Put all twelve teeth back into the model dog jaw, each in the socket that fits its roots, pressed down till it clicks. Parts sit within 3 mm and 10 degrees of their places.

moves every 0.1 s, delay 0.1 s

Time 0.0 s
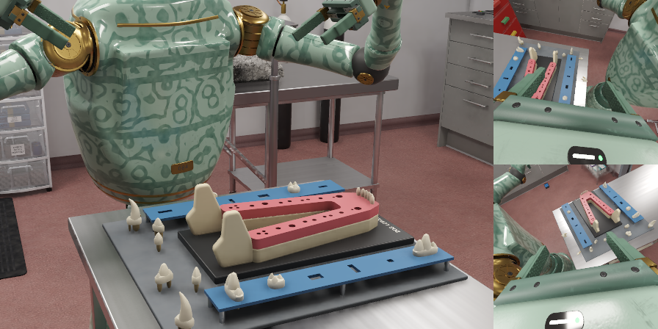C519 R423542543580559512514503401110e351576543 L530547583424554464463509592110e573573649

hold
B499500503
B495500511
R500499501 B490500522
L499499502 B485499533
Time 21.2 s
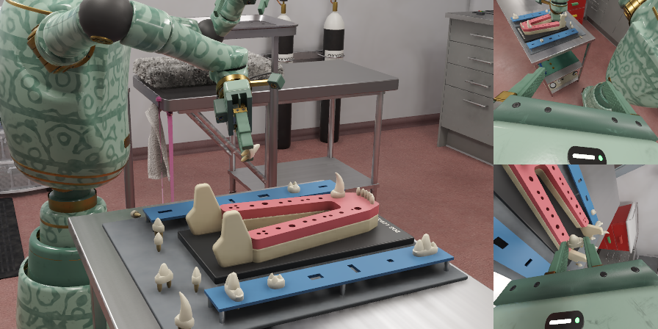C519 R501596543517561423494423437029e439532544 L494547695478554419406509532110e472572771

R520508479504514473500
R520509479504513472500
R520510479505513472500
R520511479506513473500
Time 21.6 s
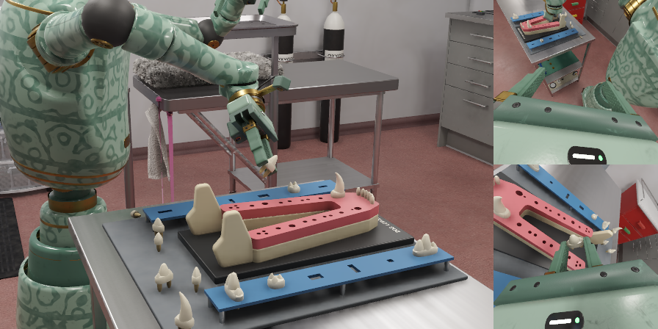C519 R509600533523557421452436440029e440534544 L494547695478554419406509532110e472572771

R520511478506513473500
R521512478506513472500
R520513479507512472500
R519513481507511474500
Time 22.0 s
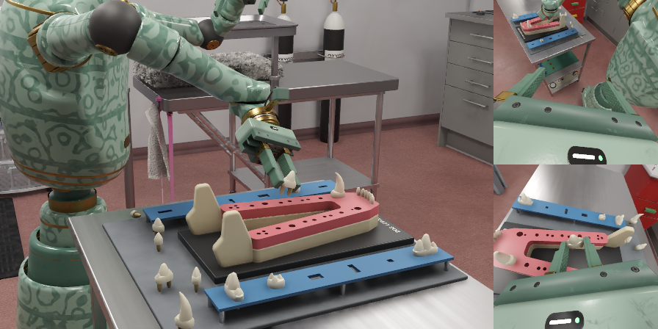C519 R518605524529553420421467449029e443537545 L494547695478554419406509532110e472572771

R518512482507510476500
R514509487506507482500
R509506492504505488500
R504503496
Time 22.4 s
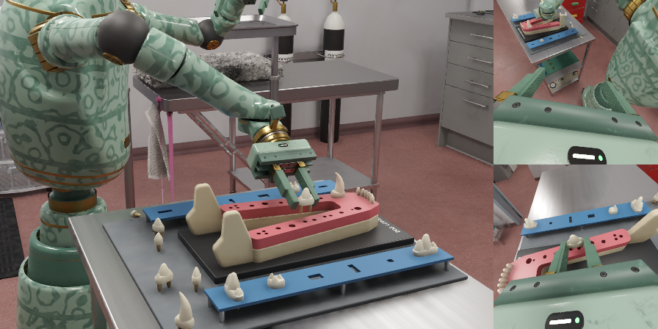C519 R524609516534550420409497459029e446542546 L494547694478554419406509532110e472572771

R501501499500501498500
R500499500500500499500
hold
hold
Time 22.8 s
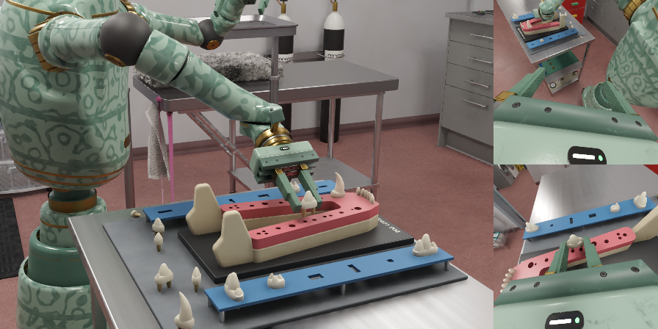C519 R525610516534549420408501461029e447543546 L494547695478554419406509532110e472572771

R499500501
hold
R500500501
R502501501501501501500
R503503501
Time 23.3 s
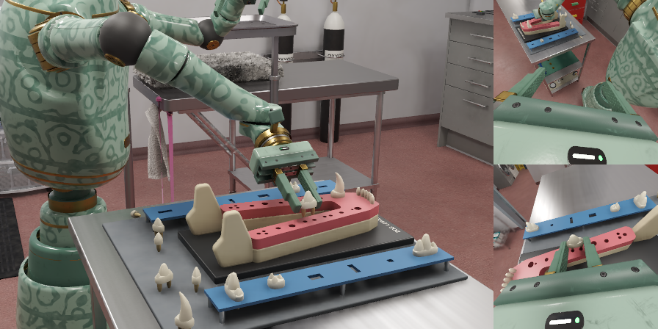C519 R525610516534549420408501461029e447542546 L494547694477554419406509532110e472572771

R502504501
R500504500
R499504500
R499504500
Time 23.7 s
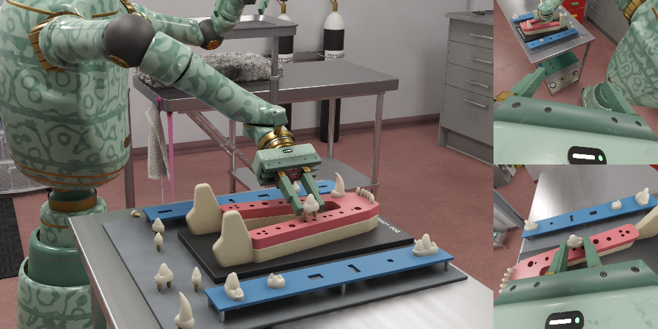C519 R526612516533550420408500462029e449543547 L494547695477554419406509532110e472572771

R499504500
R500503500
R500502500
hold
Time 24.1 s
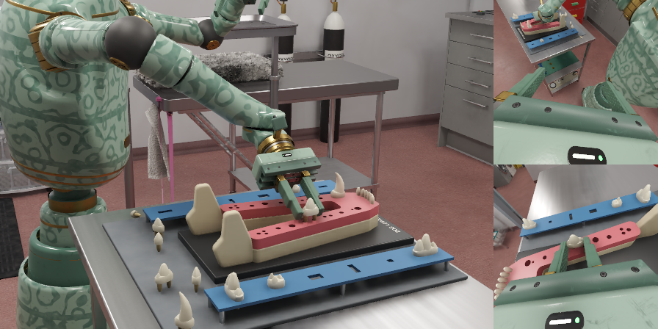C519 R526614516533550420408500462029e449544547 L494547694477554419406509532110e472572771

hold
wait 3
R500498501
hold
hold
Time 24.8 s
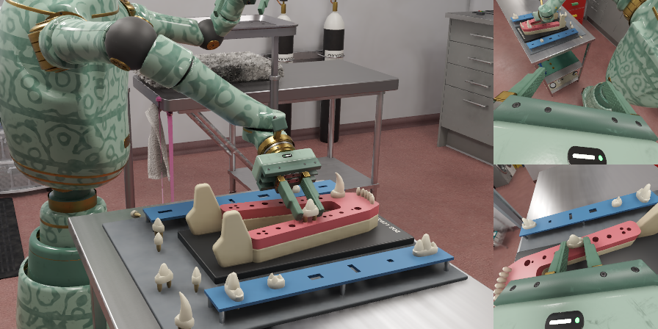C519 R526614516533550420408500462029e449545548 L494547694477554419406509532110e472572771

R500499501500500500500
hold
R500500500500500500510
R500500500500500500509
hold
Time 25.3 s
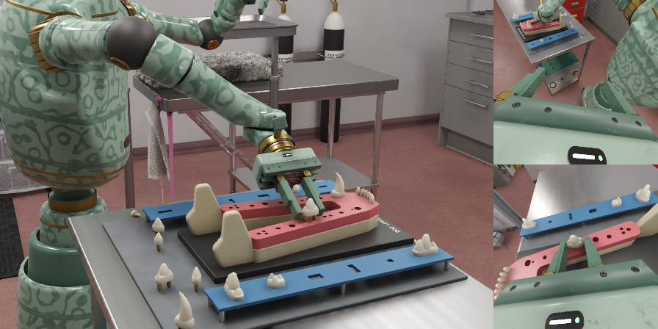C519 R526614516533550420408500462039e449544548 L494547695478554419406509532110e472572771

hold
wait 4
R498499500
hold
hold
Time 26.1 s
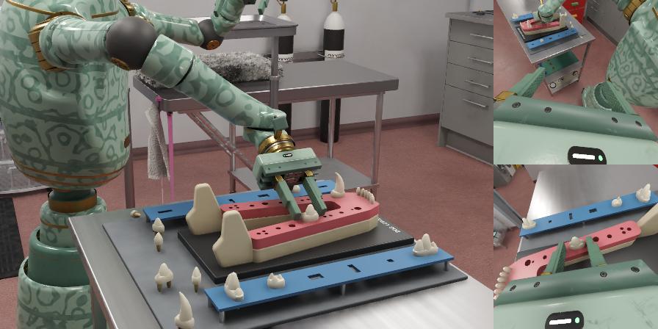C519 R526614516533550420408500462038e449544548 L494547695477554419406509532110e472572771

hold
R501499497
R501499495
R501498495500499500500
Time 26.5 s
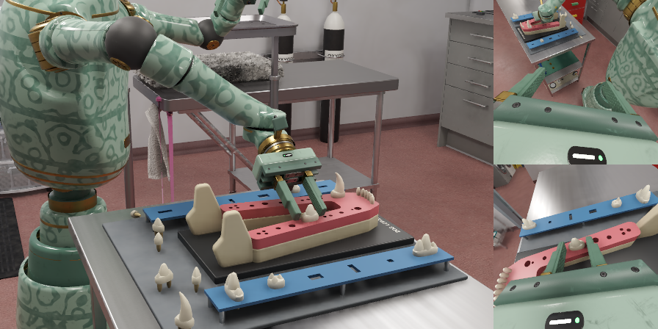C519 R526614515533550420408500462038e449544548 L494547695477554419406509532110e472572771

R501498497
hold
hold
R500500501500500500462
hold
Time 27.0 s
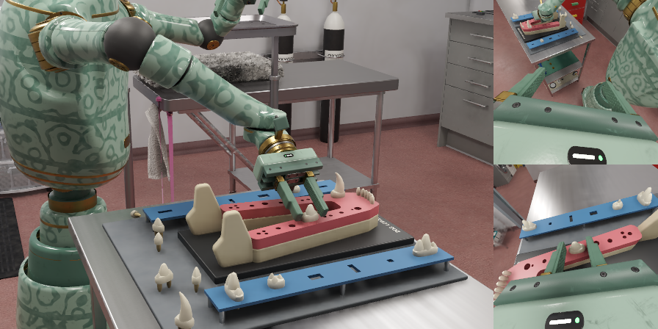C519 R527613514533550420408500461038e449545547 L494547695477554419406509532110e472572771

R499499500
hold
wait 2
R500501500
R500503500
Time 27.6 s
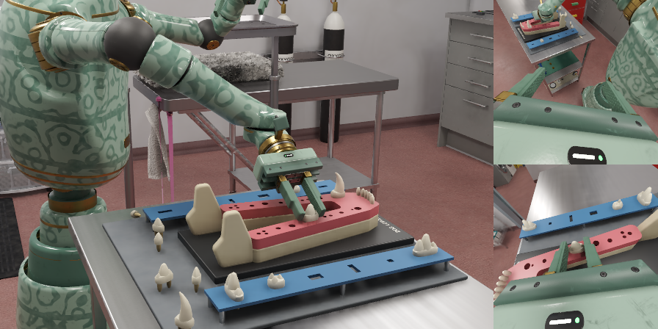C519 R527613514533551420408500461029e449545547 L494547695477554419406509532110e472572771

R500505500
R499507500500500500500
R499510500
R499512500
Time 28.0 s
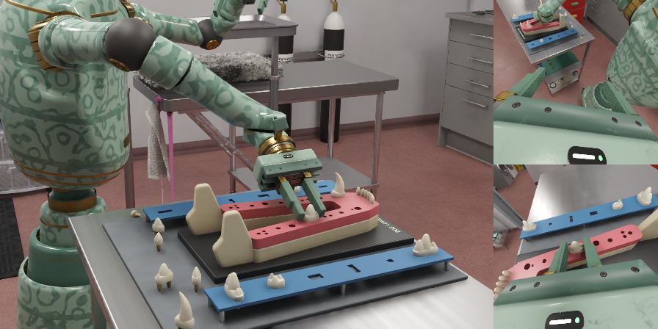C519 R527613514534549419408500461029e449545548 L494547695478554419406509532110e472572771

R499515500
R500517500
R502502499500500500500
R501502499502500501500
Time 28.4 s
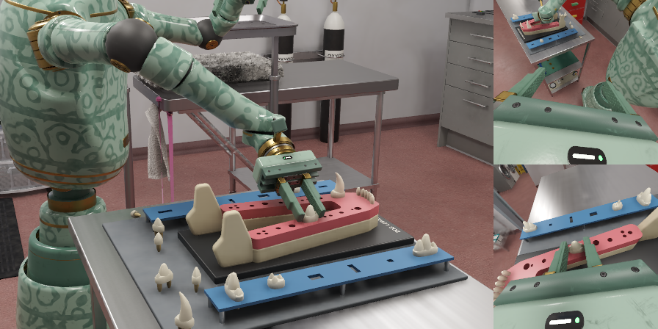C519 R526614514534547418408500462029e450546548 L493547695478554419406509532110e472572771

hold
hold
hold
hold
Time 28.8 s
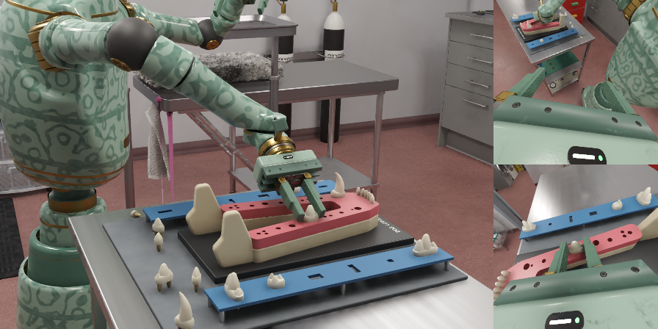C519 R526614514533548419408500462029e450545548 L494547695478554419406509532110e472572771

R500502500502499501500
hold
R500501500501500500510
R500501500501500500509
hold
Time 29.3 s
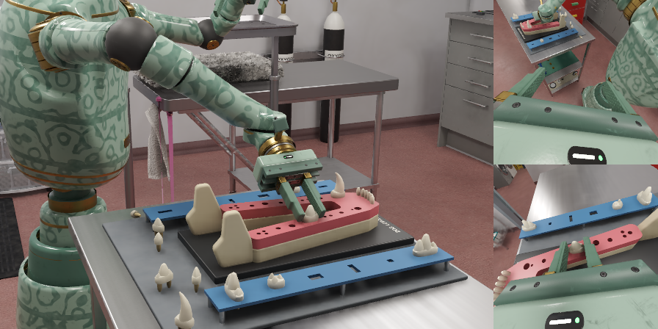C519 R527614514533549420408500462035e449545548 L494547695478554419406509532110e472572771

hold
hold
hold
R500498500
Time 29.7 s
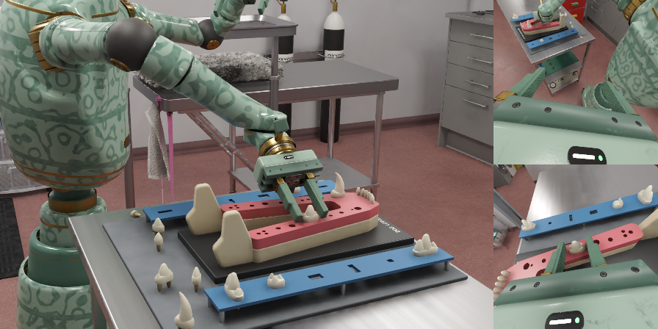C519 R527614514533550420408500461038e449545547 L494547695478554419406509532110e472572771

R499490500
R496481500500499500492
R487477500503495502500
R476479500506491503500e457494473 L499500500
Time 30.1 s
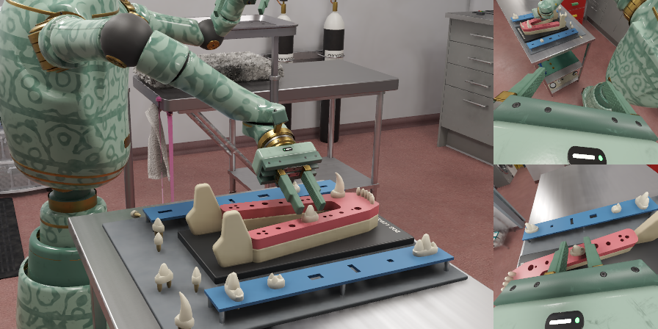C519 R526609514534551421408500460030e447543546 L494547695477554419406509532110e472572771

R461485500510487505500e434505465 Le499500501
R449491502512483507500e416525464
R443494504512481508500e409542473
R441494503511482508500e413549485
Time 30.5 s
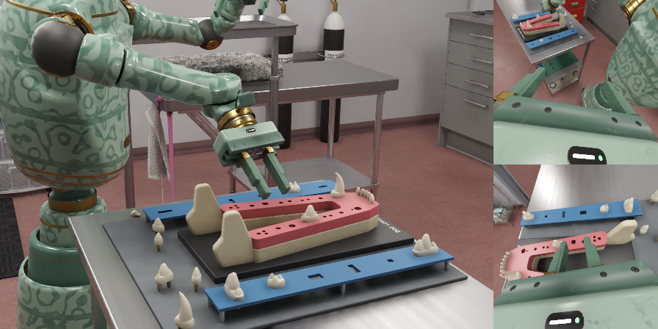C519 R509603515544564437418500442030e422545533 L494547694477554419406509532110e472572771

R439493502510485508500e422541498
R439493500508487507500e432532507
R441496499506489507500
R446501500504491506500
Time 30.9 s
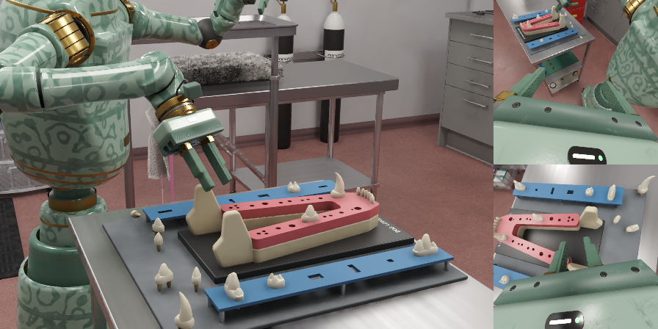C519 R484600515549576457433501426030e389562531 L494547695477554419406509532110e471572771

R459511501503494504500
R470523501502497503500e471514513
R477534501502498502500e477515513
R481540501502498501500e479514513
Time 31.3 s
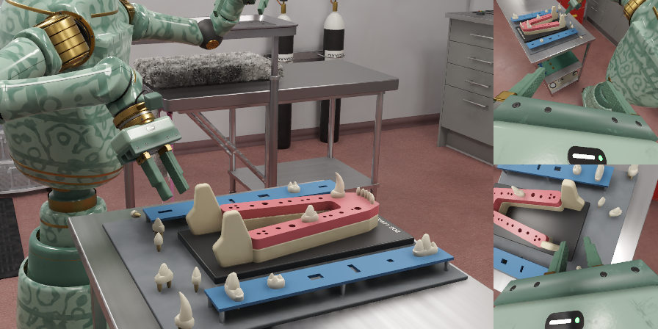C519 R468606516548580463438501421030e371569537 L494547695477554419406509532110e471572771

R484535501e484511511
R489524501500499501500
R494512501
hold
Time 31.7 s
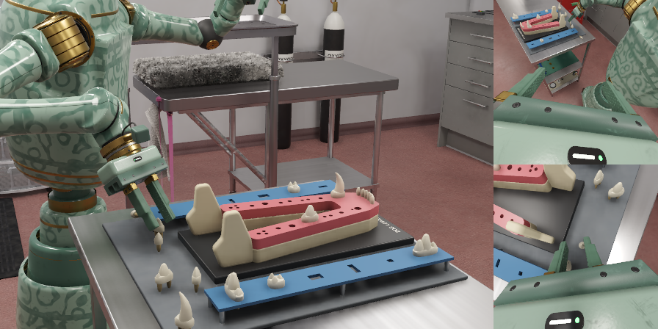C519 R462618516548581465440501420030e364574542 L494547694478554419406509532110e471572771

R499500500
hold
R500500500500500500497
R500503496500500499500
R499506493499501499500
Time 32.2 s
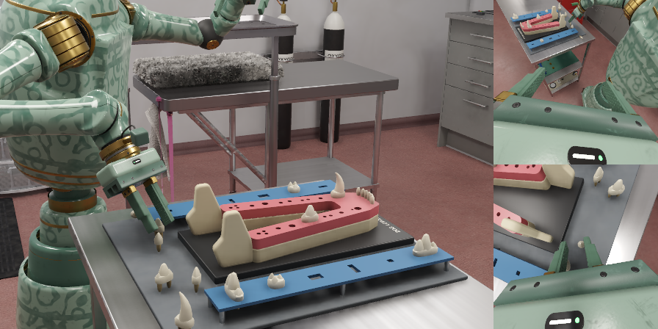C519 R462619516547581465440500420030e364574542 L494547694478554419406509532110e471572771

R499508494
R500509496
R500507498
R500505500
